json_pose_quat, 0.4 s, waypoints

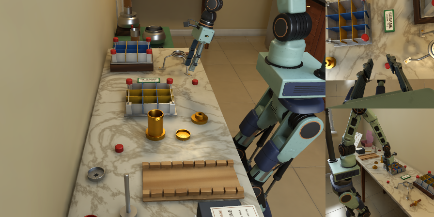R 385 -168 117, 31 6 -95, 19 -98 0, 50. Base. Camera 611 1157 704, -6 -85 -53, -100 7 1
{"arm": {"position": [0.385, -0.168, 0.117], "rotation": [0.016, -0.983, -0.094, -0.157], "gripper": 0.050}, "base": [0.000, 0.000, 0.000]}

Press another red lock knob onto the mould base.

{"arm": {"position": [0.347, -0.195, 0.080], "rotation": [0.031, -0.971, -0.184, -0.148]}}
